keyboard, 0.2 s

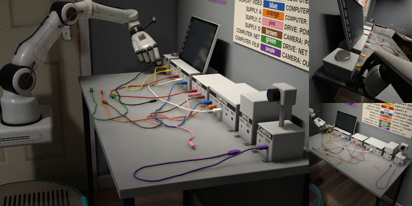R 15 496 2119, 37 93 3, 22 -6 -97, 0, tips 25 54 155, 26 79 157, 9 64 89, -15 61 79, -32 60 72. Base. Camera 1327, 0 31 95, 100 1 0

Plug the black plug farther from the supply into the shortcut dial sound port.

> a4 s1
